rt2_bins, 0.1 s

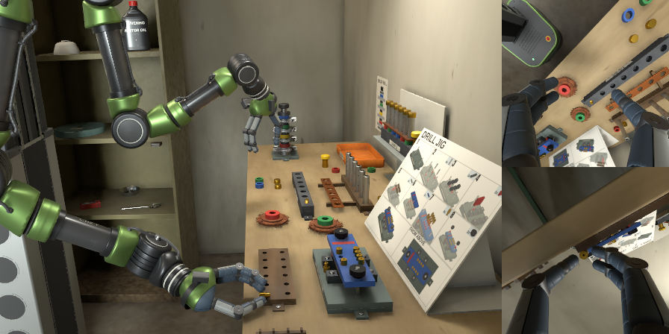R 430 -233 29, 98 5 -17, 2 91 41, 19, tips 0 -19 145, 12 17 147, -12 18 147. L 482 297 201, 0 0 -100, 77 64 0, 78, tips 0 48 146, 12 -47 147, -12 -47 147. Base. Camera 410 -1038 531, 2 96 -29, 100 -3 -4

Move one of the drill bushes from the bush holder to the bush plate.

0 128 128 128 128 128 128 218 128 128 128 128 128 128 128 128 128 128 128 128 128 128 128 96 128 128 128 128 128 128 128 128 128 128 128 128
